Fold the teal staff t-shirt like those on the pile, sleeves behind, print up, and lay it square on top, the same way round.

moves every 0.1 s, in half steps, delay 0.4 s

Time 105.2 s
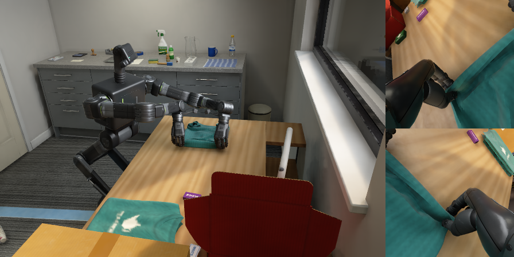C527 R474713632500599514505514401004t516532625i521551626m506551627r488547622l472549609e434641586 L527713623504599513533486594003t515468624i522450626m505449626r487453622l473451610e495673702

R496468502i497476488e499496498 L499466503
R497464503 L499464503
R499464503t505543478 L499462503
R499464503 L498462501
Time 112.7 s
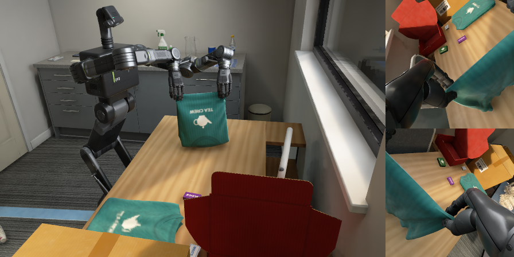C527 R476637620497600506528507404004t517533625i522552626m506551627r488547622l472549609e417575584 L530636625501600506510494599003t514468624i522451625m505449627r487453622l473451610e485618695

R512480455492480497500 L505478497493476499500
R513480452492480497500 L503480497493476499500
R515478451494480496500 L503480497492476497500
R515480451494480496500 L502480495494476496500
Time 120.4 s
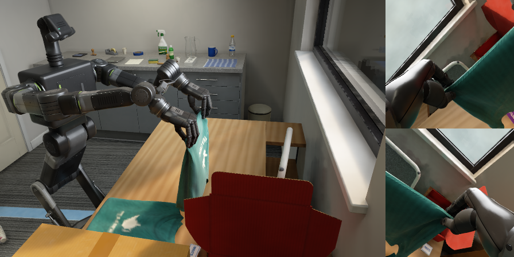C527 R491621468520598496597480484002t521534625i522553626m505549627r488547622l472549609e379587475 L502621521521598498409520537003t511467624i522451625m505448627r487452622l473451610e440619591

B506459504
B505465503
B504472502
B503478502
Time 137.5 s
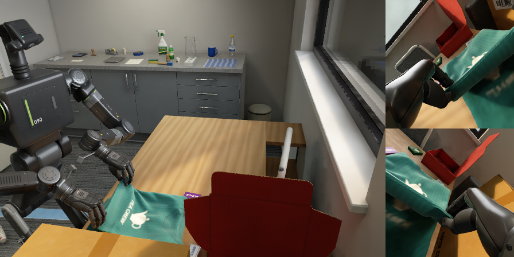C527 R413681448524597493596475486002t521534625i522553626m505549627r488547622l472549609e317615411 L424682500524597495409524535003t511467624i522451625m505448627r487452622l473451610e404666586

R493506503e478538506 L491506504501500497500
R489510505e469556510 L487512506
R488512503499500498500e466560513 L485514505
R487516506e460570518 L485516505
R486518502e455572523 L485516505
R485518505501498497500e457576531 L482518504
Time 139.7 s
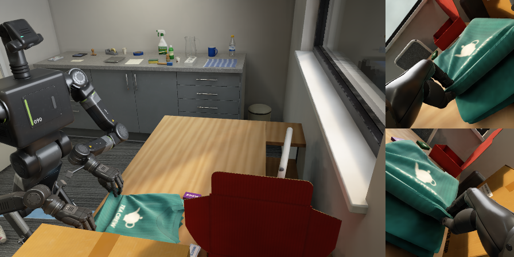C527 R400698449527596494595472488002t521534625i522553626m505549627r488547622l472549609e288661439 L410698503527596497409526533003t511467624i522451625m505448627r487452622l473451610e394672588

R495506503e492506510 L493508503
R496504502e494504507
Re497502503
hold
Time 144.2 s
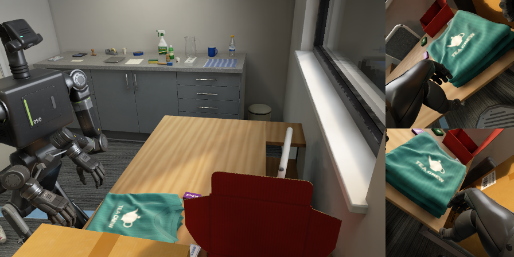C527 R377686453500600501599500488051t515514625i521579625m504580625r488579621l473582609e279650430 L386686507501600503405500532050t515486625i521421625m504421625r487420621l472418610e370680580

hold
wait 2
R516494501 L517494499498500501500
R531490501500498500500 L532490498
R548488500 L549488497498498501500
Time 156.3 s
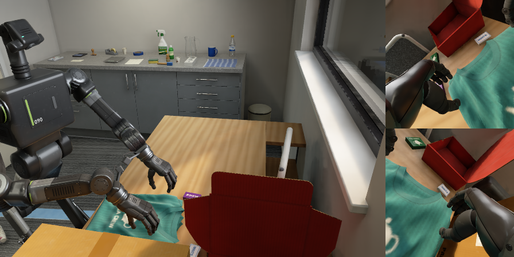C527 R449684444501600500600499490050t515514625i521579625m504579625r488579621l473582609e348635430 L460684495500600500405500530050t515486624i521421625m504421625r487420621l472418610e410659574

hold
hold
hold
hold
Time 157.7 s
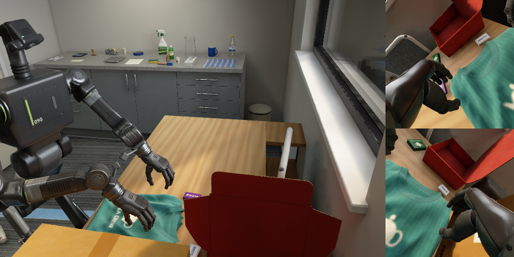C527 R447682445500600500600500490051t515514625i521580625m504580625r488580621l473583609e346634428 L458681496500600500405500530051t515486624i521420625m504420625r487419621l472417610e410659574

R459470510r500509500 L464470521498504496500
R454468510499502498500i500505499r500506500l499507497 L458468524498504496500i500495499r500494500l500494497
R452468511e463498482 L454468525498504496500r500496500
R448468511499502498500t500499500e461498483 L451468527498506496500
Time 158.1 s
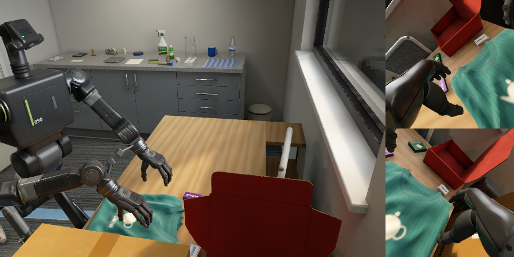C527 R442677446502600500599498489092t515494624i521601625m504600626r488601622l473598606e341633425 L453677499502600500405502532092t515507624i521399625m504400626r487400622l472401605e409660577

R444470513e461496483 L450472530498506496500
R441474512500502500500 L446476531498506496500
R440476512500502500500 L444478530497506495500
R438478513501502497500 L444480530497506495500
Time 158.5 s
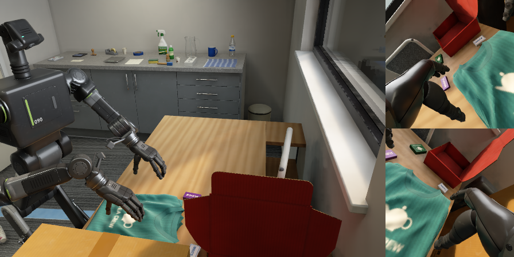C527 R433671448503600500599497488096t515488623i521606624m504607625r487607622l472604602e334633421 L445671503505600498406505534096t515512623i521395624m504394625r487393621l472396602e409661582

R436480514501502497500 L443480533497506495500
R438482513 L443482533498506496500
R440484512500502500500 L443484533498506496500
R439484511500502500500 L444486532498506496500
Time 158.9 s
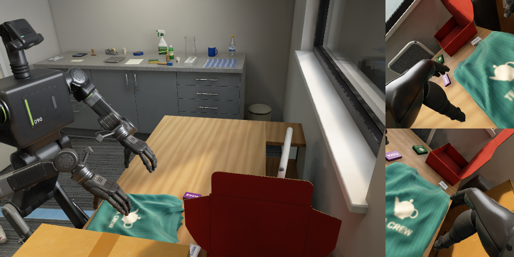C527 R422667449504600500599496487096t515488623i521606624m504607625r487607622l472604602e326631418 L435667508508600496408509538096t515512623i521395624m504394625r487393621l472395602e406664586

R441486512499502498500 L446486531498506496500
R443488511 L450490530498504496500
R448492511 L451492527498504496500e494506516
R451492509500502500500 L456494525498504496500
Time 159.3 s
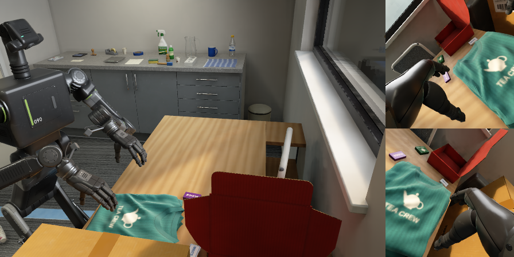C527 R410664451506600500599494485096t515488623i521606624m504607625r487607622l472604602e316629415 L425664514511599494410513541096t515512623i521395624m504394625r487393621l472395602e404666591

R458496508 L462496522498504496500
R464496508 L470498521
R472496506500500500500 L474498516499502498500
R483498506 L485498511
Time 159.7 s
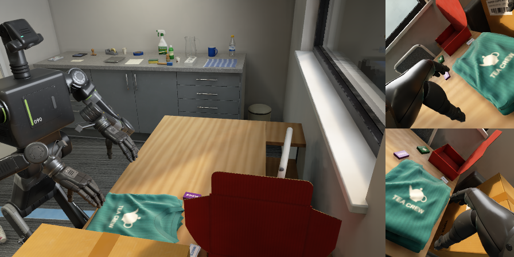C527 R400663453507600499599493485096t515488623i521606624m504607625r487607622l472604602e308627413 L415663519514599493411516544096t515512623i521395624m504394625r487393621l472395602e402667594

hold
hold
R503498501
hold
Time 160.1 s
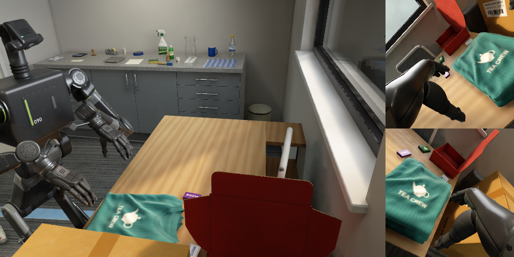C527 R394662454507600499598493484096t515488623i521606624m504607625r487607622l472604602e303625412 L410662522515598491412518545096t515512623i521395624m504394625r487393621l472395602e400668595

hold
hold
L501500502
R503498501
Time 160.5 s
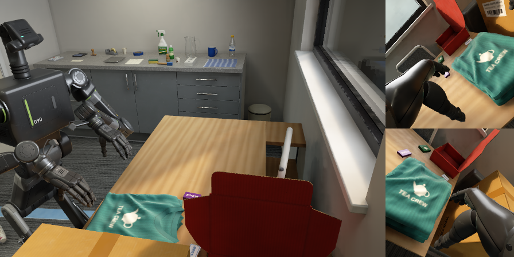C527 R394662454507600499599493484096t515488623i521606624m504607625r487607622l472604602e303625412 L410662522515598492412517545096t515512623i521395624m504394625r487393621l472395602e400668596

hold
hold
hold
hold
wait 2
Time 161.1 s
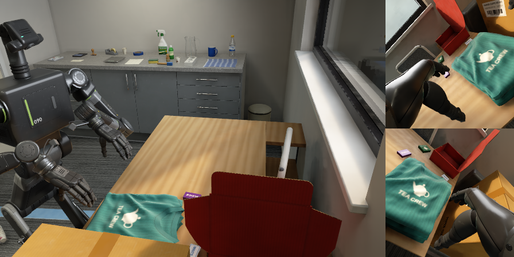C527 R394662454507600499599493484096t515488623i521606624m504607625r487607622l472604602e303625412 L410663522515598492412517545096t515512623i521395624m504394625r487393621l472395602e400668596

hold
hold
hold
hold
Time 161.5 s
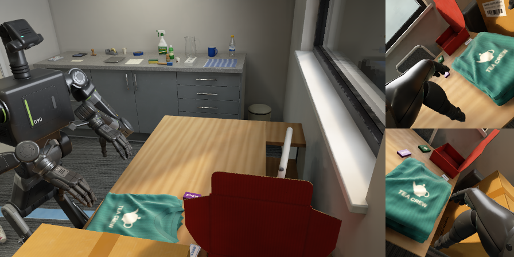C527 R394662454507600499599493484096t515488623i521606624m504607625r487607622l472604602e303625412 L410663522515598492412517545096t515512623i521395624m504394625r487393621l472395602e400668596

hold
hold
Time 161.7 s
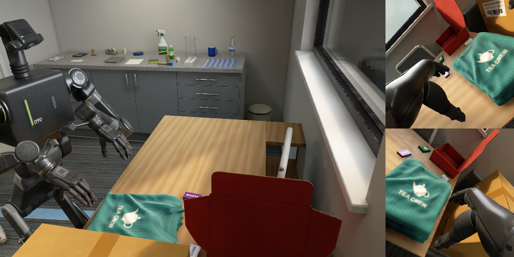C527 R394662454507600499599493484096t515488623i521606624m504607625r487607622l472604602e303625412 L410663522515598492412517545096t515512623i521395624m504394625r487393621l472395602e400668596

hold
hold
hold
hold
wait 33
done
